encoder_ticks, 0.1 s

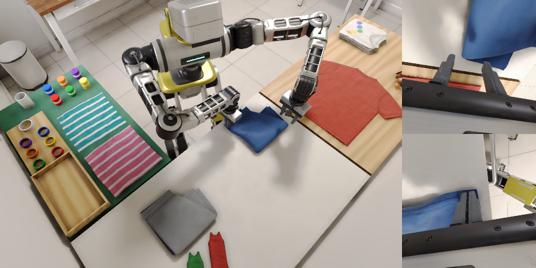R joints 81 -5 -103 105 -101 81 -2, 253 95 19, -1 0 -100, -91 -41 0, 2. L joints 116 75 -123 118 95 -82 -26, 354 329 101, -5 -2 -100, -92 -40 5, 50. Torso joints 333. Base. Camera 862 -205 1061, -49 14 -86, 32 95 -3
2972,1989,879,3238,895,2966,2022,2,3366,2904,652,3395,3128,1120,1753,50,333,0,0,2048

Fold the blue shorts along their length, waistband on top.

2967,1988,873,3234,889,2961,2021,6,3365,2904,652,3394,3128,1120,1753,50,333,0,0,2048
